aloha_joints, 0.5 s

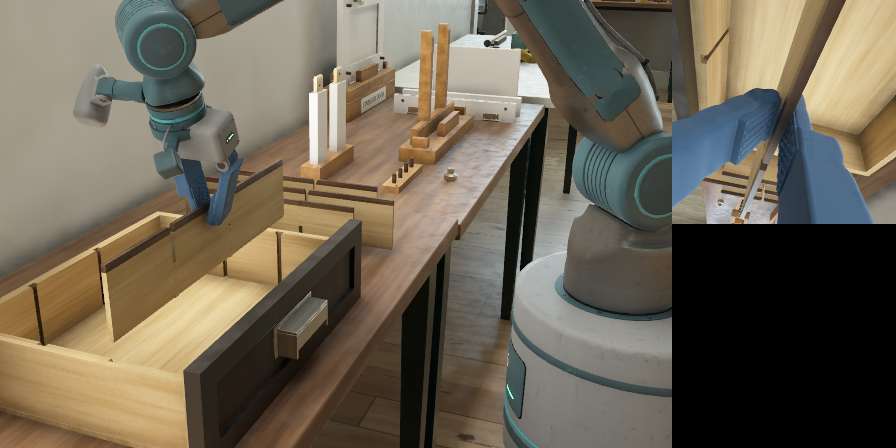R joints -23 32 84 -17 77 132, 570 150 991, -8 -34 -94, 97 -24 0, 5. Torso joints 103. Base. Camera 279 1040 1328, 14 -93 -35, -99 -15 0
[-0.396, 0.555, 1.464, -0.293, 1.341, 2.307, 0.06, 0.103, 0.000, 0.000, 0.000]

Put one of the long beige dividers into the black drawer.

[-0.391, 0.576, 1.488, -0.289, 1.291, 2.303, 0.00, 0.103, 0.000, 0.000, 0.000]
